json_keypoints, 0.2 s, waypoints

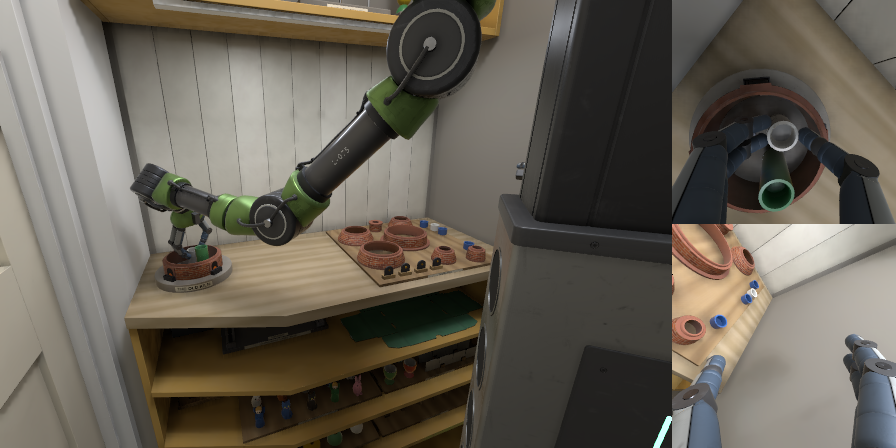R 532 12 1048, 86 38 -35, 42 -12 90, 126, tips 0 -75 146, 12 74 147, -12 74 147. L 183 855 887, 16 19 -97, 97 -23 12, 30, tips 0 24 145, 12 -22 147, -12 -24 147. Base. Camera -436 171 1239, 88 35 -32, 37 -93 0
{"right": {"points": [428.8, -32.9, 1089.8, 500.9, 21.3, 982.0, 562.6, 3.1, 1113.2], "thumb": [0.0, -74.9, 145.6], "index": [11.5, 73.7, 146.7], "middle": [-11.5, 73.7, 146.7]}, "left": {"points": [163.1, 832.2, 1003.5, 206.8, 848.8, 890.2, 158.7, 860.3, 884.3], "thumb": [0.0, 23.6, 145.2], "index": [11.5, -22.1, 146.8], "middle": [-11.5, -24.4, 146.7]}, "base": [0.0, 0.0, 0.000]}

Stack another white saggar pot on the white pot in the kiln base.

{"right": {"points": [428.8, -33.2, 1089.9, 500.9, 21.1, 982.2, 562.5, 2.8, 1113.4], "index": [11.5, 73.6, 146.8], "middle": [-11.5, 73.6, 146.8]}, "left": {"points": [163.1, 832.2, 1003.6, 210.2, 848.0, 890.8, 155.4, 861.1, 884.0], "thumb": [0.0, 26.9, 145.2], "index": [11.5, -26.7, 146.8], "middle": [-11.5, -27.8, 146.9]}, "base": [0.1, 0.0, 0.000]}
